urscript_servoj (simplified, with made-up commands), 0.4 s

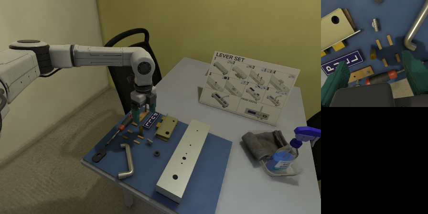R joints -18 78 96 96 -81 -85 53, 704 -259 909, -7 -3 -100, -74 67 3, 85. Torso joints 441. Base. Camera 165 -265 1415, 76 -8 -65, -5 -100 6
servoj([-0.3137, 1.3568, 1.6675, 1.6807, -1.4204, -1.4800, 0.9314])
rq_move(24)
set_torso([0.441])
set_base([0.000, 0.000, 0.0000])

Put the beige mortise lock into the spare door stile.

servoj([-0.1140, 1.2684, 1.6965, 1.3211, -1.3167, -1.3772, 0.8299])
rq_move(141)
set_base([0.000, 0.000, -0.0001])
